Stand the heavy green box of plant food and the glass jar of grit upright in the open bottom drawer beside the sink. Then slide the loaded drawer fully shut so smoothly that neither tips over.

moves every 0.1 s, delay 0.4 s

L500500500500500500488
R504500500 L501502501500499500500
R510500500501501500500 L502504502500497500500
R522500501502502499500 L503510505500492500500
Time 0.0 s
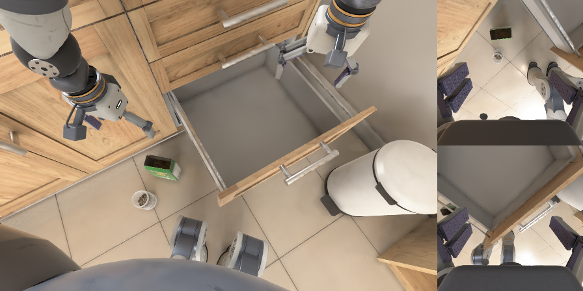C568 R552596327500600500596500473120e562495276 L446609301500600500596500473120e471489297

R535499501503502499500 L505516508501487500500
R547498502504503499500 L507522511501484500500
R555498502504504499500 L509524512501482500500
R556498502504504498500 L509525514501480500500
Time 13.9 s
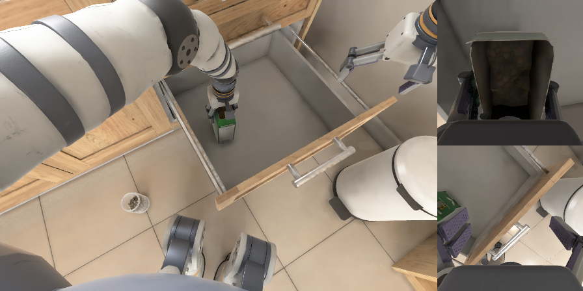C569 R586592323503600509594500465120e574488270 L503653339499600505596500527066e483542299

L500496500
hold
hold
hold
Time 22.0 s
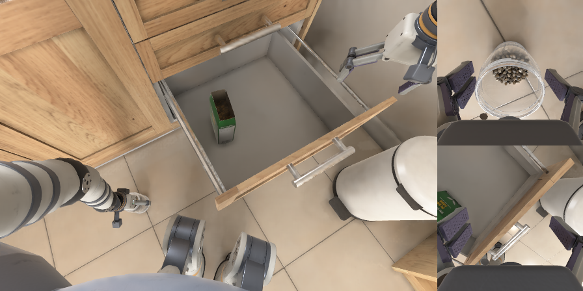C569 R586592324503600509594500465120e574488270 L413713268500600505600500499098e429590266

L500500500500500500490
L501499501500500500490
L502494503500500500490
L503487507
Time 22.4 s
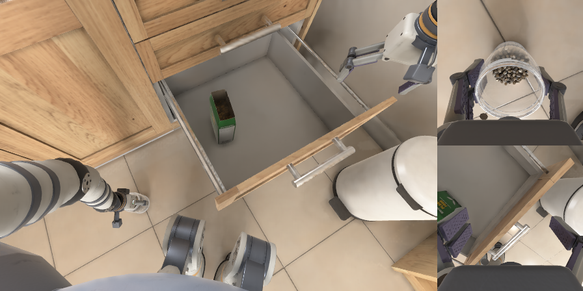C569 R586592324503600509594500465120e574488270 L413713268500600505600500499079e429590266

L505475513
L507462518
L508455521
L508455521e512465547
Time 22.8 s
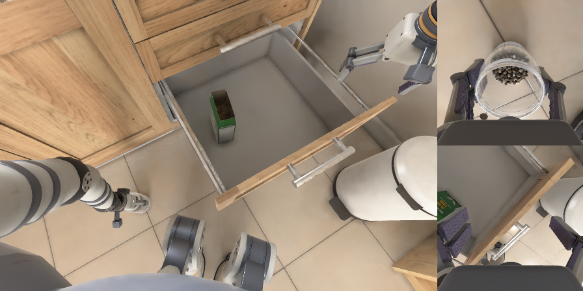C569 R586592324503600509594500465120e574488270 L414713268500600505600500499079e429590268

L507466516
L505478511
L502490505
hold
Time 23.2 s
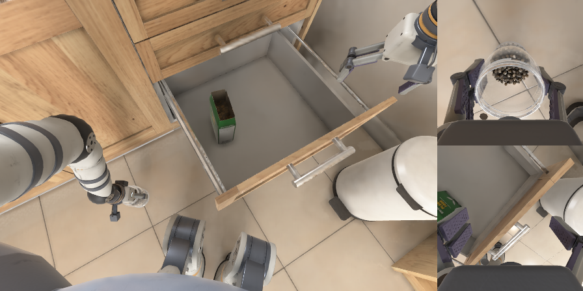C569 R586592324504600509594500465120e574488270 L416701274500600506600500499079e433579286

hold
hold
Le492498500
Le477495500
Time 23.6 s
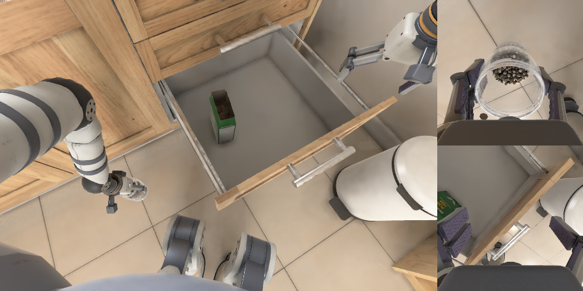C569 R586592324504600509594500465120e574488270 L418691279500600505600500499078e436571295

Le464492498
Le460492495
Le461493491
Le464495488
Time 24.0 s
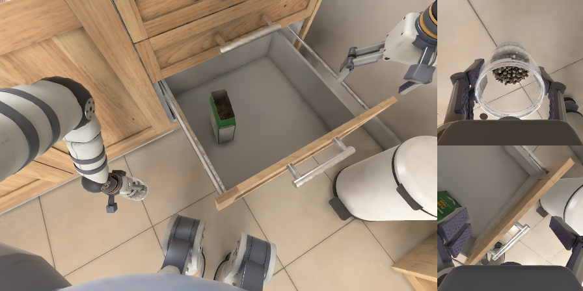C569 R586592323503600509594500465120e574488270 L418691279500600505600500499079e435571295

L500498500e467496487
Le469498484
Le471499483
Le473500481
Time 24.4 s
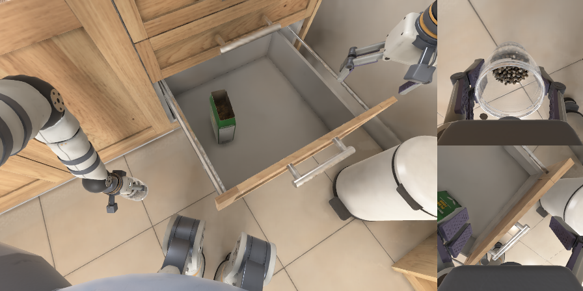C569 R586592323503600509594500465120e574488270 L418691279499600505600501499079e422568293

Le476501481
Le477501479
L501496501e482500483
L503491503501502499500e487495493
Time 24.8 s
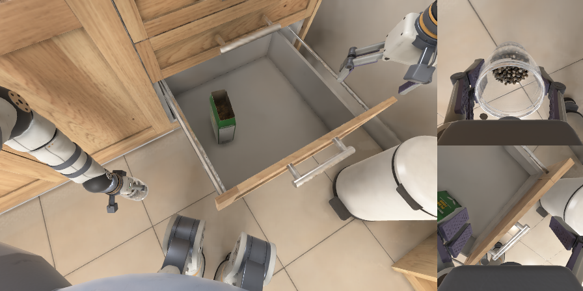C569 R586592324503600509594500465120e574488270 L418691279499600505600501500079e411567288

L507482507501503499500e492488505
L511472511500505500500e493479514
L517461516500506500500
L521452520500508500500
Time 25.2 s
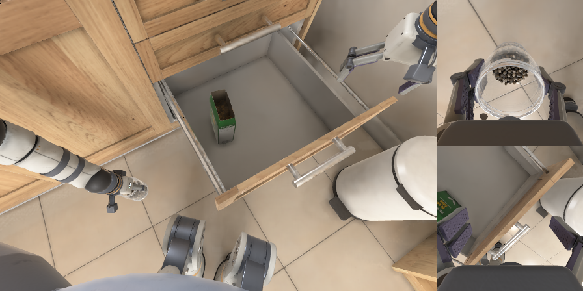C569 R586592324503600509594500465120e574488270 L418691279500600505600500500079e403568281

L523447521500509500500
L524445522499509500500
L524445522499509500500e496460515
L524445523500509500500
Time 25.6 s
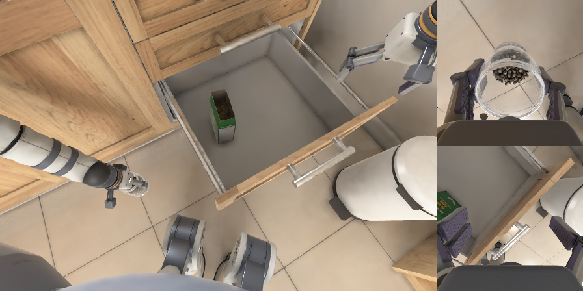C569 R586592324504600509594500465120e574488270 L422681283500600506600500494078e399560284

L524445523500509500500
L524444523500509500500
L525444523500509500500e504463508
L526445522500509500500e503463506
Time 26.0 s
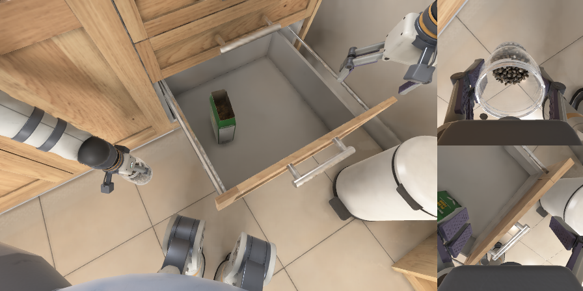C569 R586592324504600509594500465120e574488270 L431661291501600505598500482078e397544292

L529447521500508500500
L500498501500500500500
hold
hold
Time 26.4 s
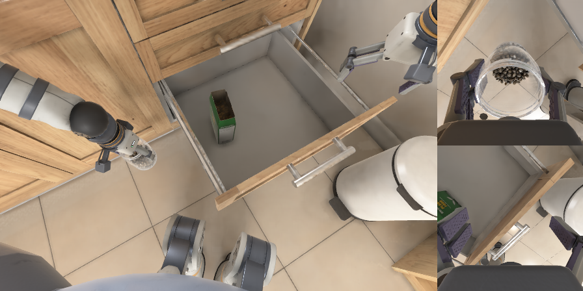C569 R586592323503600509594500465120e574488270 L440639299502600505596500471078e397529295

hold
L502496500
L500498500500500500500
L501498501e497504496
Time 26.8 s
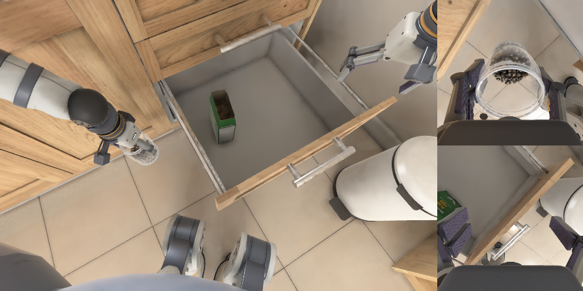C569 R587591324504599509594500465120e574488270 L442636301502600505595500469078e397527295

Le494505494
Le492507492
R500500500
hold
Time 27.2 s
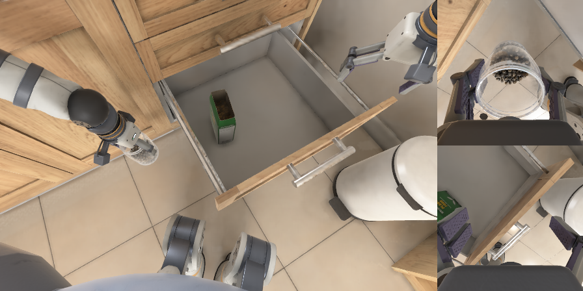C569 R586591324504599509594500465120e574488270 L442636301502600505595500469078e397527295

hold
hold
L500498500
hold
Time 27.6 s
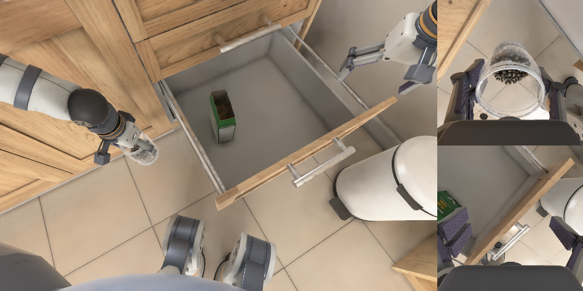C569 R586592323503600509594500465120e574488270 L442636301501600505595500469078e395529293

hold
L499500498
L497502496500499500500
L493507491
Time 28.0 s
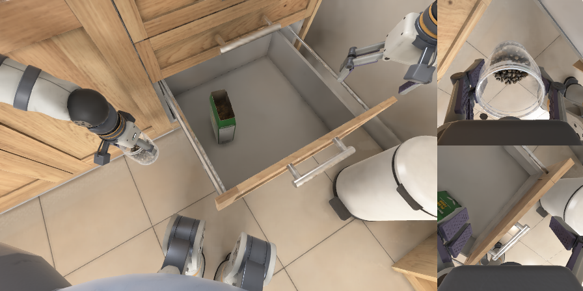C569 R586592324503600509594500465120e574488270 L442636300502600505595500469078e395529293

L490511487500498500500
L489515484500497500500
L490516483500496500500
L495521482500494500500
L500526481500492500500
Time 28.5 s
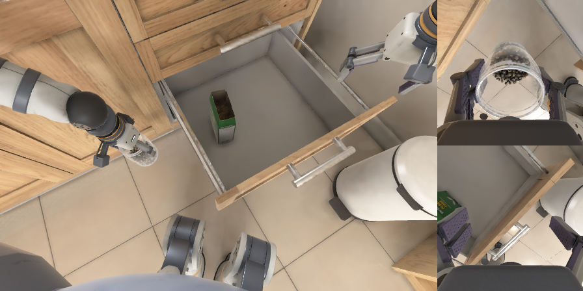C569 R586592324503600509594500465120e574488270 L440637299502600505595500470078e394530292

L506532480500490500500
L511535478499489500500
L514537477499488500500e519539501
L515538477500487499500e518541496
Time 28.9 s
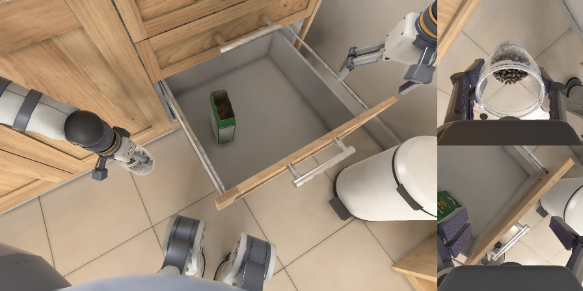C569 R586592324503600509594500465120e574488270 L437644293501600505597500475078e393535290

L514538477500487499500e518540492
L515538477500487499500e520539490
L514533479500489500500e518534489
L511528482500491500500
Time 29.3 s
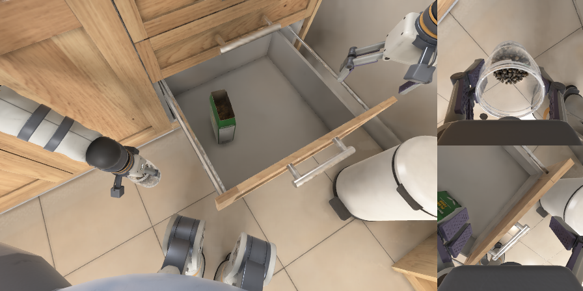C569 R586592324504599509594500465120e574488270 L440658285500600505599501489078e400548292

L508519487500493500500
L505512492500495499500
L502505496
L501501499
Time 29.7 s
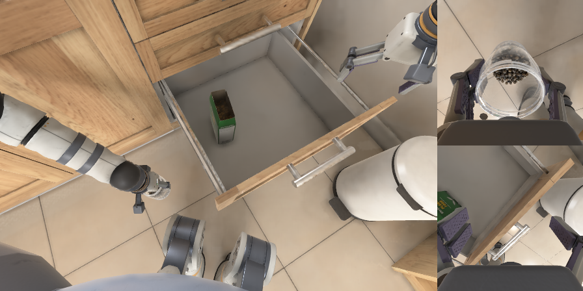C569 R586592324503599509594500465120e574488270 L446673276499600505600500506078e407563289

hold
hold
L500499500
hold
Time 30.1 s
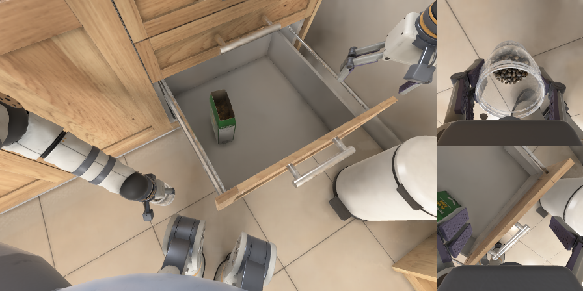C569 R586592324503599509594500465120e574488270 L448680273500600505599500513078e411569286

R500498500 L500498500e503498503
R500492500e497493499 L500491501e513488512
R500483500e495485498 L501482502501500500500e523476520
R500475501501500500500e494479497 L501474502e529467523
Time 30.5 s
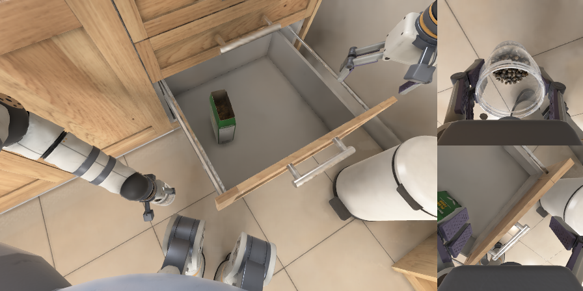C569 R586592324503600509594500465120e574488270 L448680273500600505599500513078e411569286

R500472500e495477497 L500472501e530464521
R500474500500500500500e496478497 L500472500e529465517
R500480499e497482500 L499477499e529470512
R500489499499500500500e498489502 L499486498499500501500e528479508
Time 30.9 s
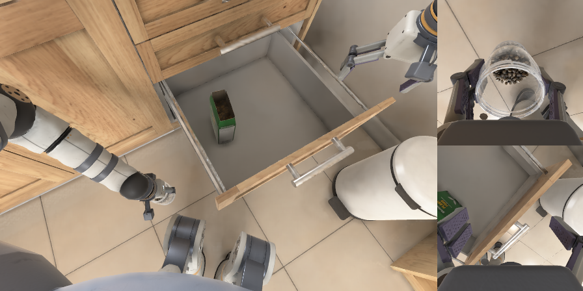C569 R587590324504599509594500465120e573487270 L449679273500600506599499513078e415566290

R500497499 L499494498e521491504
Le511497503
hold
hold
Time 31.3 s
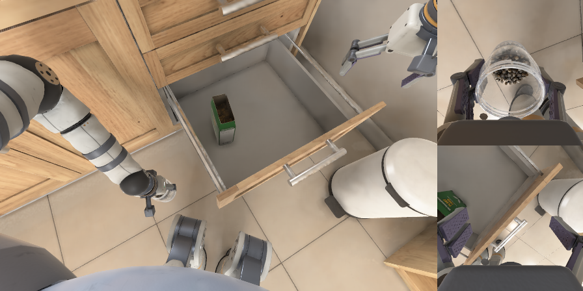C569 R584587325504599510594500465120e568486269 L446675274500600506599499513078e422560298

hold
L502494499500502500500
L506488497500504500500
L512476495500507500500
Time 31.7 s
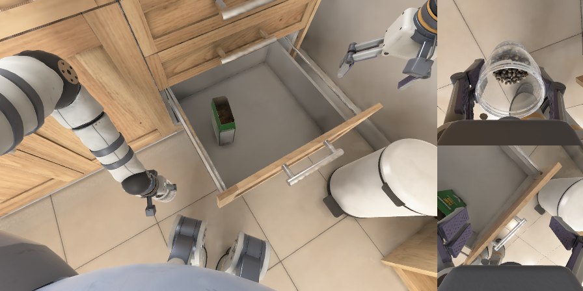C569 R584590331504600509594500465120e568488276 L446677280499600505599500513078e428561305

L517466493500510500500
L522456491500513500500
L526451489500516500500
L528448489500517500500
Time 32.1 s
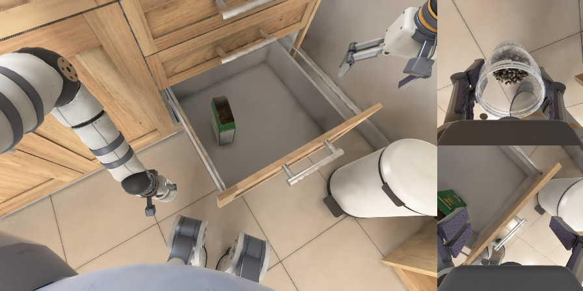C569 R584589331504600509594500465120e568488276 L446676280499600505599500510078e429560306

L530447490499516500500
L531447494499514500500
L534448499500511500500e532457508
L536451508500507500500
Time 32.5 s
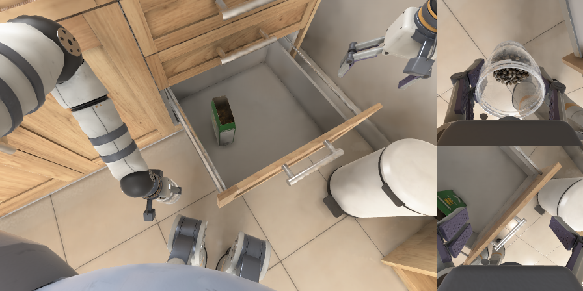C569 R584589331504600509594500465120e568488276 L454660277500600506600500494078e435551312

L538454516
L539458525500497499500
R500500500 L540464531500493499500
L540469537501489499500
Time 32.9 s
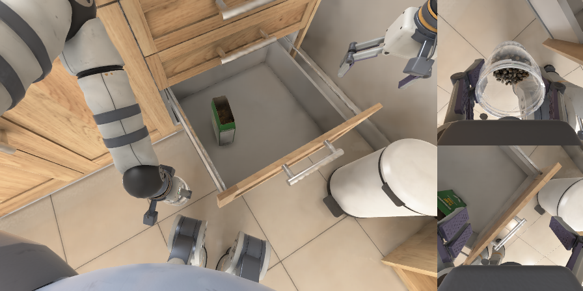C569 R584589331504600509594500465120e568488276 L466640274501600505597500476078e448536317

L540473541501487500500e512459490
L539474543501485499500e510467489
L538476542501485499500e507475491
L535477539501486499500
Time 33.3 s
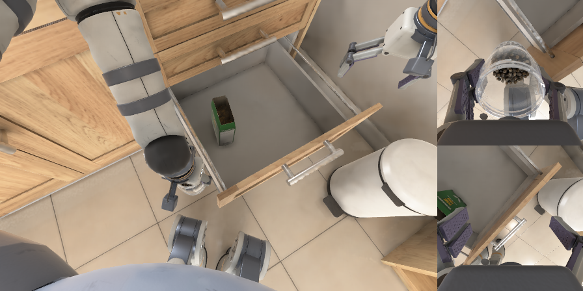C569 R584589331504600509594500465120e568488276 L480625282500600504597501477078e457515316

L530481532500488499500
L521485524500491499500
L513491515501494499500
L506495507
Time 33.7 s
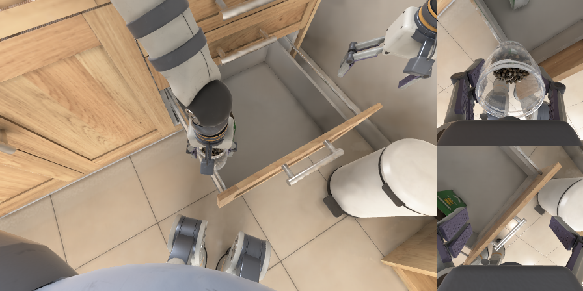C569 R584589331504600509594500465120e568487276 L495615298499600505600501496078e462501312

hold
hold
hold
hold
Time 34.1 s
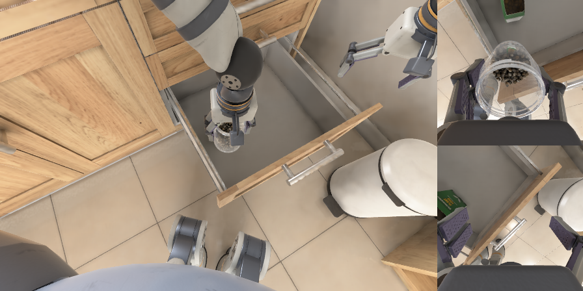C569 R584589331504600509594500465120e568488276 L504609308499600504600500508078e462500312

hold
hold
L502504501500501500500
L503511501500502500500
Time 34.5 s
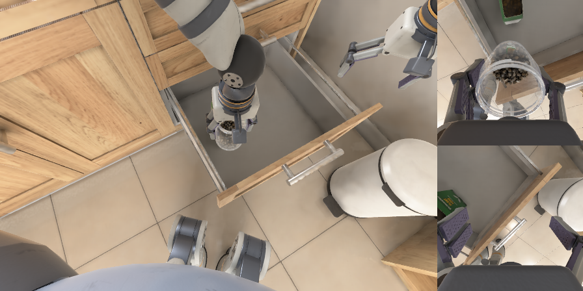C569 R584589331504600509594500465120e568488276 L504609309500600505600500509078e462499312

L505523502500505500500
L507534503500507500500
L510546504500509500500
L512553504500510500500
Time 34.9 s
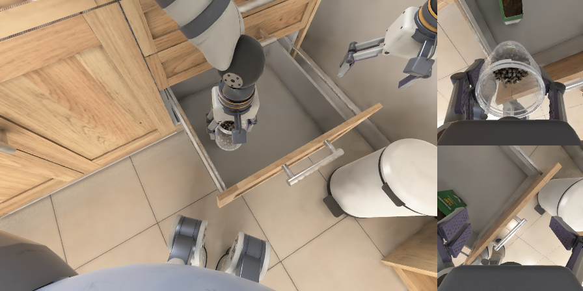C569 R584589331504600509594500465120e568488276 L504609309500600505600500509078e462500312

L512557504501511500500
L512558504501511499500
L510559503501511499500
L508558503501511499500
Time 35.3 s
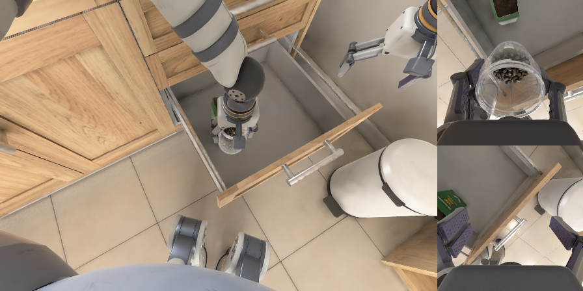C569 R584589331504599509594500465120e568488276 L507622310500600505600500501078e467511313

L505557502501510499500
L504553501501508499500
L502546501501505499500
L502538501
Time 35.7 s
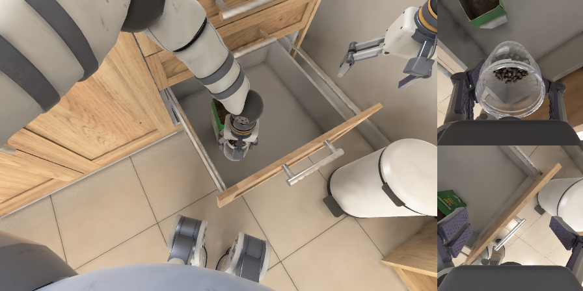C569 R584589331504599509594500465120e568487276 L511645311500600505599501486078e472533310

L501528501
L501519500
hold
L501502500500500500500
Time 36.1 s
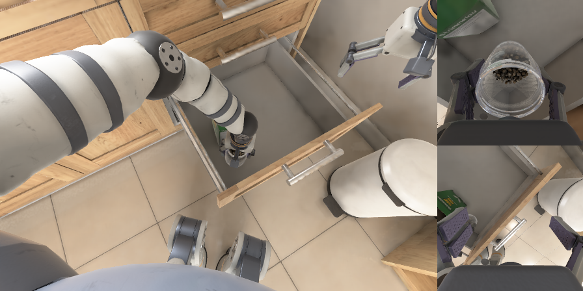C569 R584589331504599509594500465120e568487276 L513666312501600504597500476078e473554302

hold
L500499500
hold
L500500500
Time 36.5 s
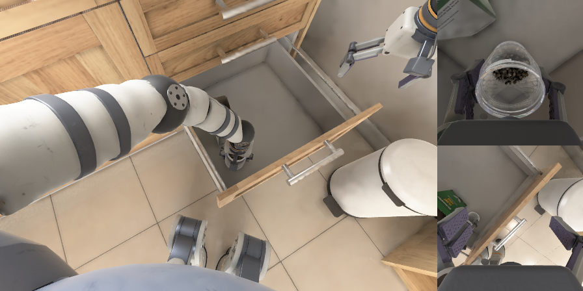C569 R584589331504600509594500465120e568488276 L513675312501600505597500475078e474564296

L500502500
L500504500
L500505501
L500506500
L501506500
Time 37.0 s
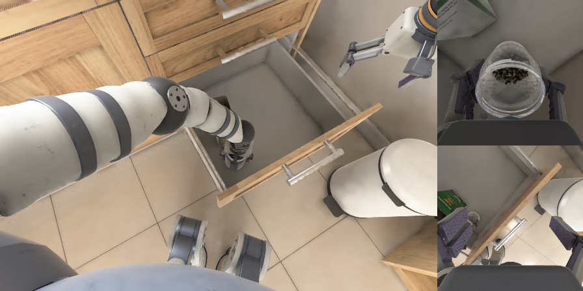C569 R584589331504600509594500465120e568488276 L513675312501600505597500475078e474564295

L501505501
L500498500
hold
hold
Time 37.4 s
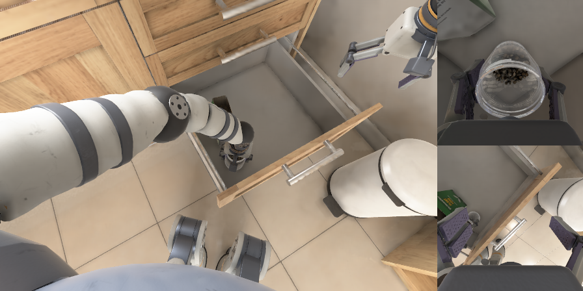C569 R584589331504600509594500465120e568488276 L513678312501600505597500475078e474567293

L500499500
hold
hold
L501500500500500500540
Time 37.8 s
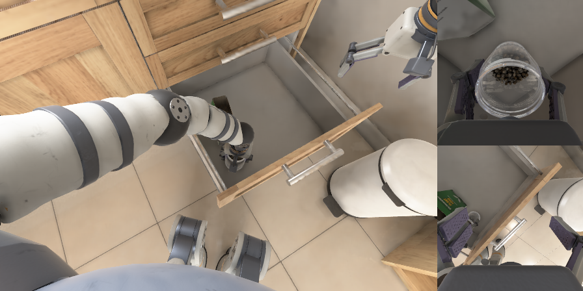C569 R584589331504600509594500465120e568488276 L513678312501600505597500475078e474567292

L501500501500500500540
L501500500500500500540
L500500500500500500540
L500500500500500500539
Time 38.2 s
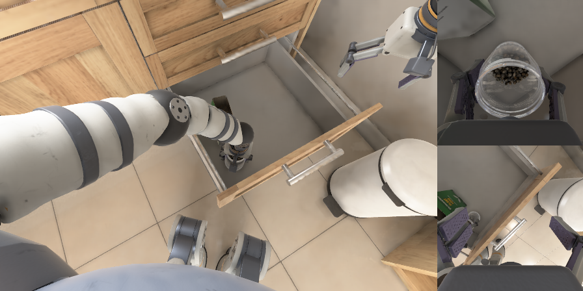C569 R584589331504600509594500465120e568488276 L513678312501600505597500475078e474567292

hold
hold
hold
L500494500
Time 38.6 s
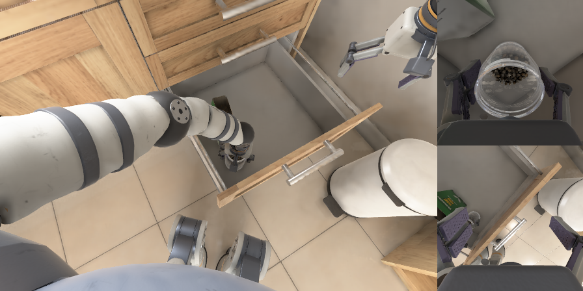C569 R584589331504600509594500465120e568488276 L513678312501600505597500475099e474568292

L500485500
L500471501
L500458500
L499447500498501501500
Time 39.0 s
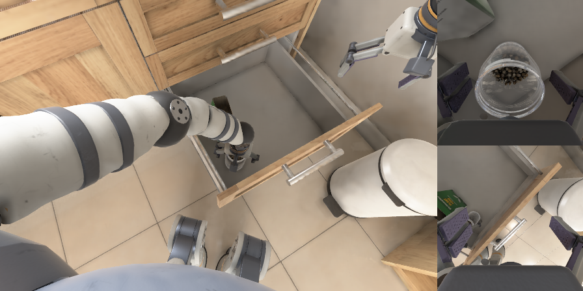C569 R584589331504600509594500465120e568488276 L513678312501600505597500475120e474568292

L499440499
L499437499497501501500
L500438499496501501460
L500438498496501502460e491448513
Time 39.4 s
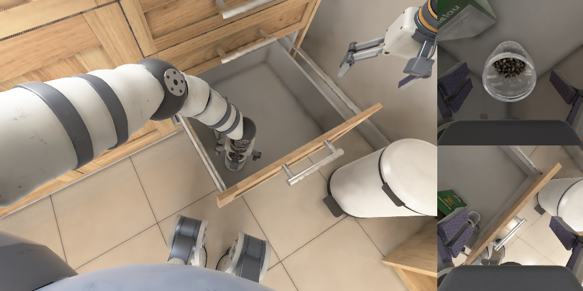C569 R584589331504600509594500465120e568488276 L513669312502600506597500475120e473556301

L502438495496501502460
L504441486
L508446476
L511457462499500500460
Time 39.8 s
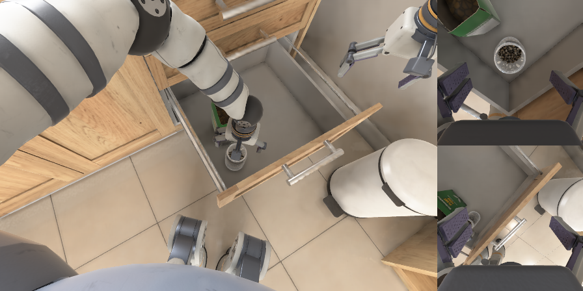C569 R584589331503600509594500465120e568488276 L513646312501600504597500474120e471535311

L515469452500500500460
L516483444502500500460
L516494442504499500460
Re499500500 L514507441506498499460e535513481
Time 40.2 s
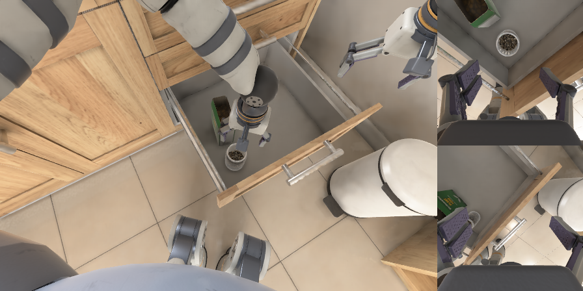C569 R584589331503600509594500465120e568488276 L514623307500600501596500473083e469516313

L512518444508497498500e530537485
L508532452510496497500e523558488
L504541459512496496460e520569483
L499546469513496496460e512572481
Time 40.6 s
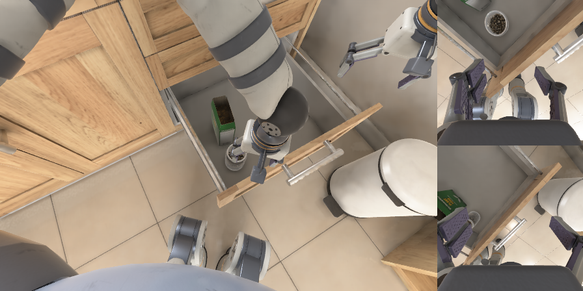C569 R584589331504600509594500465120e568488276 L520615288501600504597500474080e479508306

L497545477512496496460e503571480
L496535485509497497500e496558483
L497523491506498498500e493541488
L497512497e495521494
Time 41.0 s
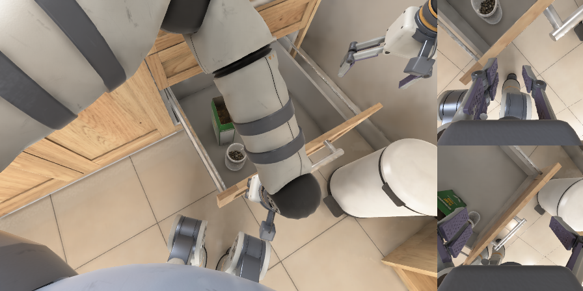C569 R584589331504599509594500465120e568487276 L523625269502599517598501479040e489526300

Le497509498
L499501500501500500500
hold
hold
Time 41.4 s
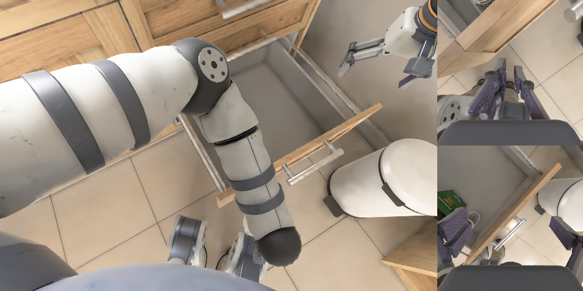C569 R584589331504599509594500465120e568487276 L522639263505595529599500483000e489548294

hold
hold
L499500503e495502503
L497500506e491505506
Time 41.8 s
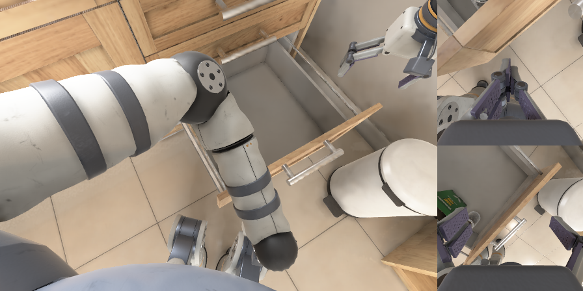C569 R584589331504600509594500465120e568488276 L522640262505595531599500483000e489550293

L495500510e485508509
L493501513e481510511
L492501515500499500500e479509511
L491501516e482505511
L491500517501499499500
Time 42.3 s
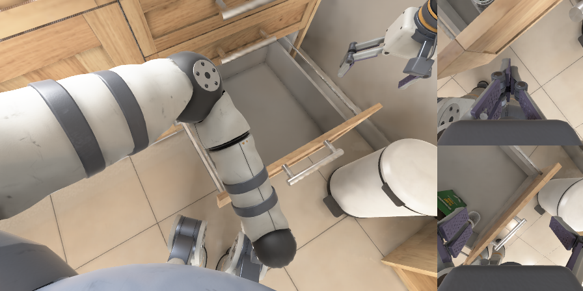C569 R584589331504600509594500465120e568488276 L521640264505595531599500483000e487551294

L491500517501499499500
L489500519503497499500
L486500527505495500500
L482500533506493501500
